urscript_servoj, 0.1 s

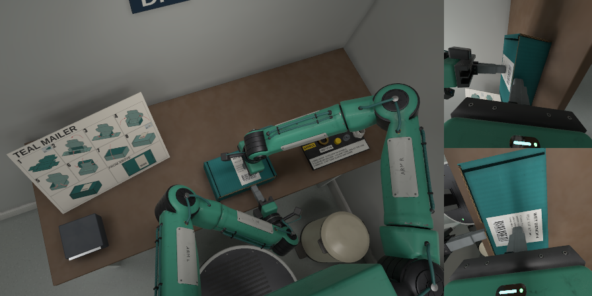R joints 97 28 -125 107 86 -58 -12, 520 -116 87, 1 1 -100, 100 1 1, 0. L joints 66 -11 -127 102 4 -113 37, 431 -116 66, 94 1 -34, -34 0 -94, 0. Torso joints 702. Base. Camera 270 161 1163, 30 -19 -94, -36 -93 8
servoj([1.6862, 0.4821, -2.1733, 1.8637, 1.4952, -1.0051, -0.2057]) # right
rq_move(255) # right
servoj([1.1545, -0.1851, -2.2094, 1.7807, 0.0634, -1.9781, 0.6518]) # left
rq_move(255) # left
set_torso([0.702])
set_base([0.000, 0.000, 0.0000])

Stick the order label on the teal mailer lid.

servoj([1.6801, 0.4981, -2.1873, 1.9476, 1.4437, -1.0017, -0.1248]) # right
rq_move(254) # right
servoj([1.1570, -0.1827, -2.2071, 1.7780, 0.0651, -1.9721, 0.6501]) # left
set_torso([0.701])
set_base([0.000, 0.000, 0.0002])
